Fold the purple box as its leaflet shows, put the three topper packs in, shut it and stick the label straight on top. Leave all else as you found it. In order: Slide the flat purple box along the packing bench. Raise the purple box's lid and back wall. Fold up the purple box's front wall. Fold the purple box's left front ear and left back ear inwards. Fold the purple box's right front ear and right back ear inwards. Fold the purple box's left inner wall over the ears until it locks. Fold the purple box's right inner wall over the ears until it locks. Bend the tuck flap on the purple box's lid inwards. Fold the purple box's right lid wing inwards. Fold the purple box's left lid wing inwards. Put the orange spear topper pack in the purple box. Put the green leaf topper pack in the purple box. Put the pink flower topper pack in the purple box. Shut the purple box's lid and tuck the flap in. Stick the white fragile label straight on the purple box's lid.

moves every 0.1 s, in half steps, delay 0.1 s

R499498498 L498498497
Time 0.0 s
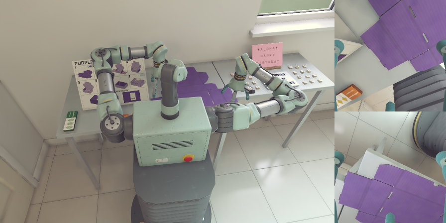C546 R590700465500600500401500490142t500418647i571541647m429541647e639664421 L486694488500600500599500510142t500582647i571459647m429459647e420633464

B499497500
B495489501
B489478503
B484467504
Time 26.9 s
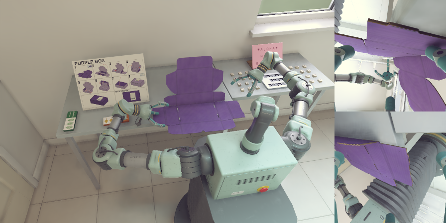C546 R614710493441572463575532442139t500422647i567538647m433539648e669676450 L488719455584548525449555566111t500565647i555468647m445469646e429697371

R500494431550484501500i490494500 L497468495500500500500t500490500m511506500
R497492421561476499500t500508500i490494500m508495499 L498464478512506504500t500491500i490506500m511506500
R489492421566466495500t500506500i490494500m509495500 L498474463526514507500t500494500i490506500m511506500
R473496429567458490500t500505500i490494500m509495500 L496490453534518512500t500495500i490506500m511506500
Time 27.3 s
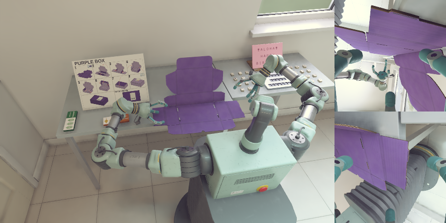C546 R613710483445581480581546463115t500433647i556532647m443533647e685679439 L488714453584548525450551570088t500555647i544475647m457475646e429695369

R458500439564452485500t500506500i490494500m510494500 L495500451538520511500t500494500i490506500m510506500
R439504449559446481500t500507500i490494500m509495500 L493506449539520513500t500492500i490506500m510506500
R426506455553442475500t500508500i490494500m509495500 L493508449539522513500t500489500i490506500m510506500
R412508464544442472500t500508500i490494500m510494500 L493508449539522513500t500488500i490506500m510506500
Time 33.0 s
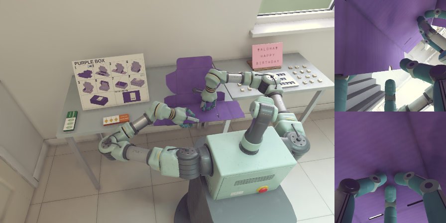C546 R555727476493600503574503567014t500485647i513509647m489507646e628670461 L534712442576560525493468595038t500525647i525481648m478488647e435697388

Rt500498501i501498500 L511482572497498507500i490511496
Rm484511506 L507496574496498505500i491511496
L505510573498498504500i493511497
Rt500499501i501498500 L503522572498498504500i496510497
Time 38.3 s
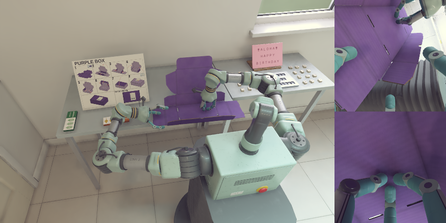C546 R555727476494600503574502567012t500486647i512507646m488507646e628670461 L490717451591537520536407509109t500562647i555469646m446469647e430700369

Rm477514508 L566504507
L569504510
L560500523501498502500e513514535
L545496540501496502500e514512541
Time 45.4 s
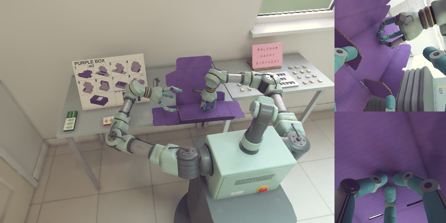C546 R555727476494600503575503567012t500486647i512507646m488507646e628670461 L507699466591540510540409505110t500562647i554469646m445469647e439698396

hold
R515492483498502501500t500496500i504502500m473516507 L516494495474480512500t500497500i496502500m504502500e492474495
R524464470499504503500t500487500i511506500m464522504 L528490489446460523500t500489500i489506500m510506500e489450498
R544440465498512511500t500480500i518510500m454527500 L538486485424440530500i489506500m510506500
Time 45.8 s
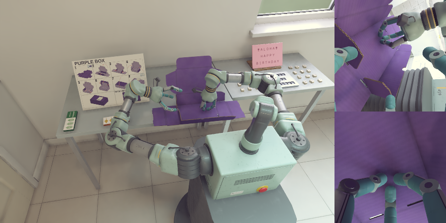C546 R556725474494600503575503566027t500482647i515509646m476515651e630669461 L509699466588546513544412519102t500559647i551471646m448470647e438694395

R561430470496524524500t500475500i523513500m456525491 L541488483420432528500t500491500i489506500m510506500
R574432478491534534500t500473500i525514500m487507494 L541490486422424527500i489506500m511506500
R581446488487542542500t500473500i525515500m498500497 L540492491424418523500t500497500i489506500m511506500
R584458493483544547500t500478500i520512500m505497501 L540492496426414522500t500496500i490506500m511506500
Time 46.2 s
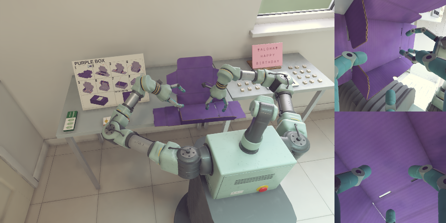C546 R567715470478597501583518552093t500450647i542524647m443533645e648669458 L515698464571567520536440571077t500550647i538478646m461478647e438684398

R588470496479544552500m502498501 L538494497427406519500t500492500i490506500m511506500
R589480495477542556500 L539494498429400520500t500488500i490506500m511506500
R588490493475536561500 L540494500433394517500t500488500i490506500m511506500
R587498494478530565500 L541496504436390515500t500487500i490506500m511506500
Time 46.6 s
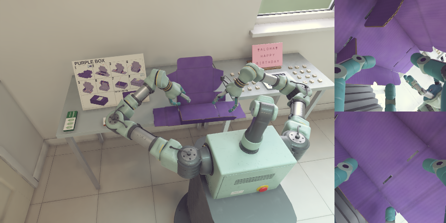C546 R580710469448586499582550527109t500437647i554531647m445532646e673683448 L521698464550583523492479597051t500539647i526485647m473485647e443675406

R582504494477524567500 L540500510439388513500t500487500i490506500m511506500
R578506495478520569500 L537504517442386514500t500487500i490506500m511506500
R575508494478518569500 L535508520446386516500t500487500i494504500m505503500e579448570
R566516488480516565500 L534514523450384518500t500487500i495503500m505503500
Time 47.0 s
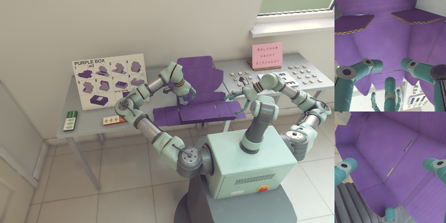C546 R593711469419558498558581509110t500437647i554531647m445531646e693698428 L526699466529594517433507574024t500524647i516491647m484491647e455666418

R547534465487512549500 L533520526455382519500t500497499i497502499m504502499
R524546449492508532500 L531536525463388519500t500491495i487508493m514508493
R506536453 L523566521473410517500t500497499i498501499m503502499
L513598513484440513500t500490497i491505495m509505495
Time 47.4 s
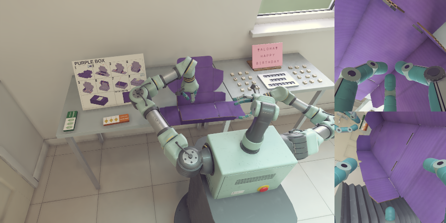C546 R599716463408538500538592501110t500437647i554531647m445531646e702703412 L532705471509599507402508517004t500514644i508496643m493496644e469662429

L504624507493470507500t500486494i487507491m513508491
L501624502497488502500t500503502i504497503m495497503
L499592498t500505503i506496504m494496504
L500554496
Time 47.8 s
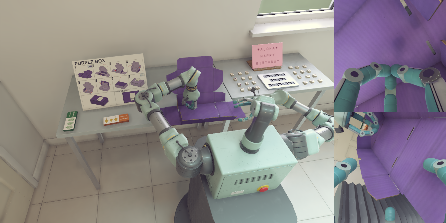C546 R599717462407538500538593500110t500437647i554531647m445531646e702703412 L532725472506600503400505503006t500512645i509495645m491495645e470674431

L498528497
L498520497
hold
hold
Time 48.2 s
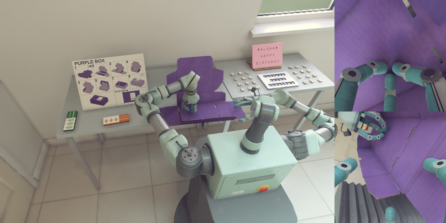C546 R599717461407538500538593500110t500437647i554531647m445531646e702703412 L532727472506600504400505503010t500512645i512493646m488493647e470676431

L501516497t500502502
Lt500503502
hold
R492500498 Li501500501
R472504497500498500500 Lt500504503
R452506495 Li501500502
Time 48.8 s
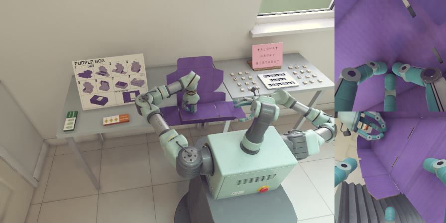C546 R598717461407538500538593500110t500437647i554531647m445531646e701704412 L532727472505600504400505503010t500512645i512493646m488493647e470676431

R436506494
R436504501 Lt500505503
R444500517500502500500
R455496537500506500500
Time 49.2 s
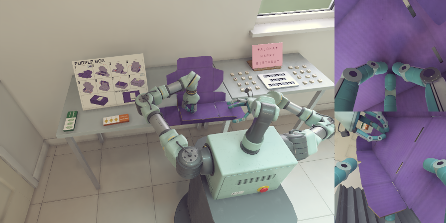C546 R588718462407538499538593501110t500437647i554531647m445531646e696708419 L532727472505600504400505503010t500513646i512493647m488493647e470676431

R464492552500510500500 Lt500505503
R465492553500514500500
R457490544500518500500 Lt500506503
R459490532500520500500m503499501
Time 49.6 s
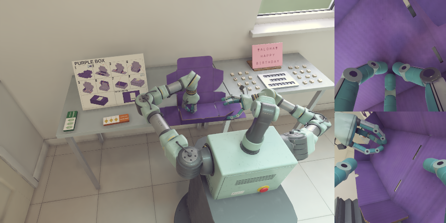C546 R581717471408538507538593497111t500437647i554531647m443532646e690710425 L532727472505600504400505503010t500513646i512494647m488493647e470676431

R488492518m504499501 Li502499501
R526494511500504500500 Lt500506503
R556498509500496500500m505497501
R564498511500492500500m504497501 Lt500507503
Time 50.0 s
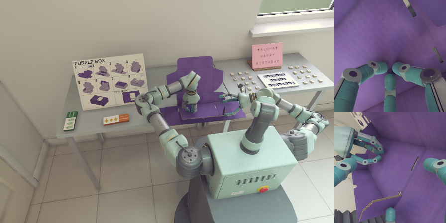C546 R583717473408538509538593496110t500437647i554531647m445532647e691709425 L532727472505600504400505503010t500513646i512494647m488493647e470676431

R564498514500488500500
R559500521500486500500m499500500
R549500535500484500500 Lt500507503i502498501
R536502548500482500500
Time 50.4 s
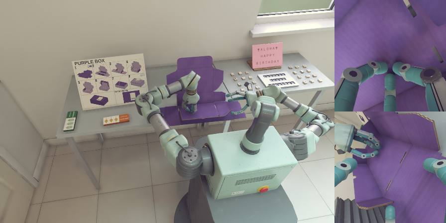C546 R594717477407538501538593499109t500437647i554531647m446531647e693708423 L532727472505600504400505503010t500513646i512494647m488493647e470676431

R519502559500478500500
R504506562500474500500 Lt500508503i503498501
R486506556502470499500
R468506542502464499500 Lt500508504
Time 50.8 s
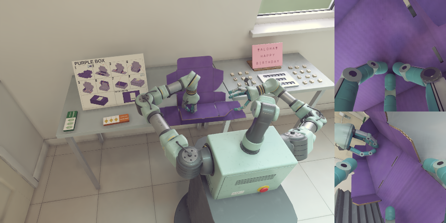C546 R595718487408537487537593505109t500437647i554531647m446531647e685708432 L532727472505600504400505503011t500513646i512494646m488493647e470676431

R452502522502460499500 Li503497502
R444500498500458500500
R453496476500460500500 Lt500509504
R467494457500466500500
